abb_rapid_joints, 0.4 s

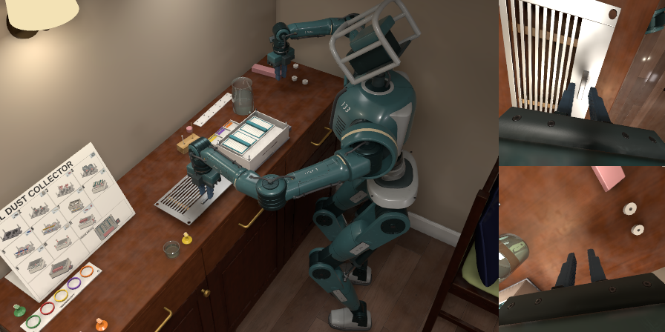R joints 97 83 -95 105 -89 92 -115, 391 -441 101, 0 0 -100, -68 -73 0, 22. L joints 84 35 -86 72 85 -89 -79, 567 227 54, 0 0 -100, -90 44 0, 25. Torso joints 375. Base. Camera 169 1394 1359, 15 -70 -70, -99 -17 -4
T_ROB_R: MoveAbsJ [96.9,83.3,-95.1,105.2,-88.8,91.6,-114.9], vmax, fine, tool0;
T_ROB_R: g_MoveTo 21.8;
T_ROB_L: MoveAbsJ [83.7,35.0,-85.6,71.9,84.8,-89.1,-79.3], vmax, fine, tool0;
T_ROB_L: g_MoveTo 24.8;
Set_torso [375.3];
Set_base [0.0,0.0,0.0];

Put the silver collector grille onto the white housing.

T_ROB_R: MoveAbsJ [94.3,89.7,-93.4,93.0,-90.1,91.0,-128.4], vmax, fine, tool0;
T_ROB_L: MoveAbsJ [83.7,34.9,-85.5,71.9,84.8,-89.2,-79.3], vmax, fine, tool0;
